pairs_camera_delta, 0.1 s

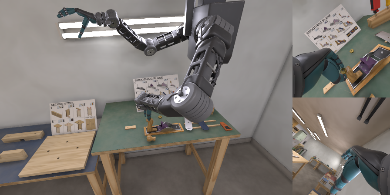R -392 -368 686, -74 67 5, -58 -61 -54, 96, tips 15 -12 123, 21 106 124, 4 106 125, -13 107 122. L 19 136 912, 7 88 47, -8 48 -88, 24, tips 16 -28 124, 20 -66 126, 3 -66 125, -12 -66 121. Base. Camera 680, -5 -88 -47

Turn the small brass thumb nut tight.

R: position x=+0 y=+0 z=+0 thumb thumb_x=+0 thumb_y=+0 thumb_z=+0 index index_x=+0 index_y=+0 index_z=+0 middle middle_x=+0 middle_y=+0 middle_z=+0 ring ring_x=+0 ring_y=+0 ring_z=+0 | L: position x=+1 y=+0 z=+0 rotation rx=-0.8 ry=-13.2 rz=-7.1 grip=+1 thumb thumb_x=-1 thumb_y=+0 thumb_z=+1 index index_x=+0 index_y=+0 index_z=+0 middle middle_x=+1 middle_y=+0 middle_z=+0 ring ring_x=+0 ring_y=+0 ring_z=+0 | base forward=+0 left=+0 turn_left=+0.0
